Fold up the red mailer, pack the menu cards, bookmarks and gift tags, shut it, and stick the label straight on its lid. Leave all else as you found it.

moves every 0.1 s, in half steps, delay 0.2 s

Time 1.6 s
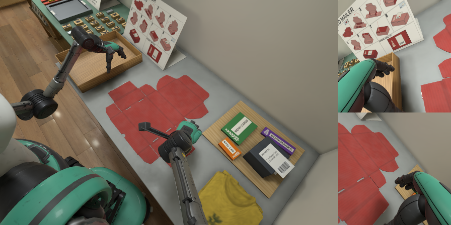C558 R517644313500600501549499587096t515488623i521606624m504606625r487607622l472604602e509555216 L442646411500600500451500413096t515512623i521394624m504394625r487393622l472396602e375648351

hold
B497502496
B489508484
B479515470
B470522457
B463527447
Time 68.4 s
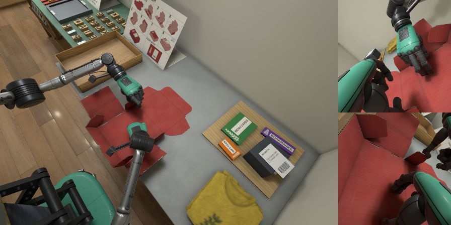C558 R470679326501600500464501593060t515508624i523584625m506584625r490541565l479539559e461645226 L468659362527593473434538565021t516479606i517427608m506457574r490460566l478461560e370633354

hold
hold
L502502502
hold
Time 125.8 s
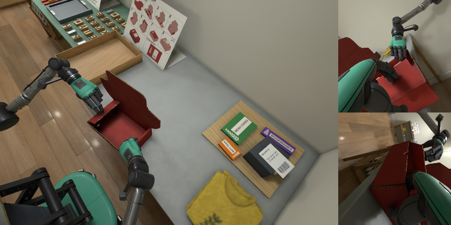C558 R472676316523581555419484557004t513533622i522552624m506552625r490544555l478542551e460643199 L430658352533591474429542557058t515490624i524416625m507418625r490460566l479461559e335658340

L512512495500500502500m499497500
hold
Lt500499500
L504504502502500502500i500503500m500502500
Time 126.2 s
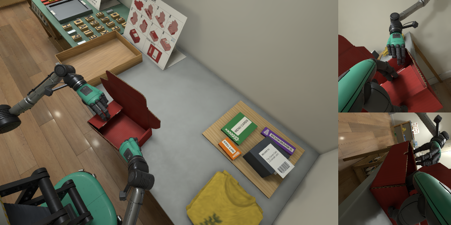C558 R472676316523581555419484557004t513533622i522552624m506552625r490544555l478542551e460643199 L433661349532591475428541557061t515491624i524415625m506415625r490460566l479461559e336659339

L506510500515500513500i500505500m500505500
L508516497532498526500i500505500
L508518497544496531500i500505500m500505500
L506516496550496528500i500505500m500505500
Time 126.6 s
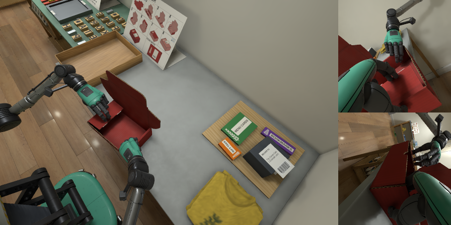C558 R472676316523581555419484557004t513533622i522552624m506552625r490544555l478542551e460643199 L433663349523596486425527560058t515491624i524419625m506417625r490460566l479461559e337657342

L504512496544496521500i500505500m500505500e509488513
L502510498535494513500i500505500m500505500
L504510500531494510500i500505500m500505500
L502514500531494510500t500501500i500506500m500505500
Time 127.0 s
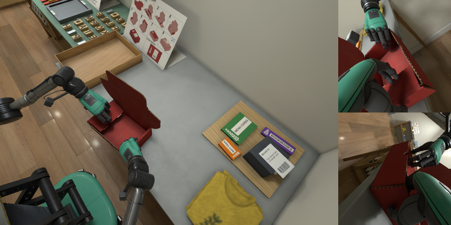C558 R472676316523580555419484557004t513533622i522552624m506552625r490544555l478542551e459643199 L433665349507598519421494561052t515491624i524422626m506424625r490460566l479461559e339654346

L502516500537492509500i499506500m500505500
L500518500543490509500i499506500m500505500
L500518500540488505500i499507499m500505500
L498518502534490501500i500502499m500505500
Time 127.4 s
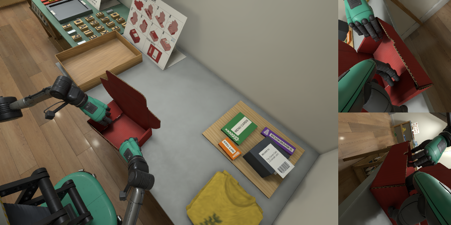C558 R472676316523581555419484557004t513533622i522552624m506552625r490544555l478542551e459643199 L432668349499589545418473551048t515491624i524426626m506430625r490460566l479461559e340653347

L498516504522494498500m500505500
L498512504514498495500t500498500m501500500
L496512506510500493500t500490500i500504500m500503499r500500499
L496514506508502493500m500502499r500500498l500499499
